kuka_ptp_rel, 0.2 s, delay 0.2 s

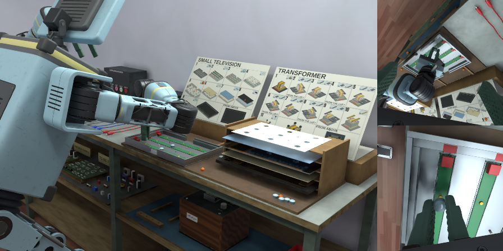R joints 105 22 -77 104 77 -100 147, 470 -56 848, 0 0 -100, 93 38 0, 16. L joints 145 59 -64 119 126 -93 16, 368 190 1174, 17 -45 -88, 86 50 -9, 110. Torso joints 356. Base. Camera -547 -1266 1353, 70 66 -28, 69 -72 3

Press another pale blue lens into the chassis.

R: PTP_REL {A1 -0.78, A2 0.08, A3 -0.43, A4 -0.11, A5 -0.88, A6 0.61, A7 -0.21}
R: GRIP(8.7)
